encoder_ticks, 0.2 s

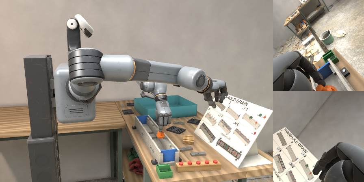R joints 52 116 -52 122 115 -14 -5, 589 -343 329, 45 21 -87, 79 36 50, 19, tips 17 29 124, 25 65 125, 6 64 124, -13 40 67. L joints 84 44 -83 114 93 -41 -8, 448 -112 142, 0 -2 -100, 4 100 -2, 3, tips 16 -31 123, 24 -56 125, 6 -45 63, -14 -43 56. Torso joints 655. Base. Camera 56 -1111 565, 25 94 -21, 97 -25 0
2643,3365,1454,3437,3362,1894,1987,19,17,29,124,25,65,125,6,64,124,-13,40,67,3007,2548,1107,3349,3107,1579,1956,3,16,-31,123,24,-56,125,6,-45,63,-14,-43,56,655,0,0,2048

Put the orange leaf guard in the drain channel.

2643,3365,1453,3437,3362,1894,1987,19,17,29,124,25,64,125,6,63,124,-13,40,66,3006,2539,1107,3337,3108,1577,1953,0,21,-46,118,23,-41,119,6,-45,63,-13,-43,56,655,0,0,2048
